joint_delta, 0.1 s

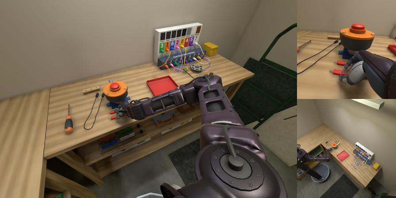R joints 69 57 -101 114 14 -49 132, 522 -153 25, 28 52 -81, 88 -47 0, 13, tips 13 22 105, 13 58 105, 5 37 62, -8 33 55, -18 32 50. Torso joints 674. Base. Head -37 46. Camera 115 -51 546, 56 -42 -72, -60 -80 0

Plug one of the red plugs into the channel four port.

R498477488479485505515501t500500500i500500500m500500500r500500499l500500500
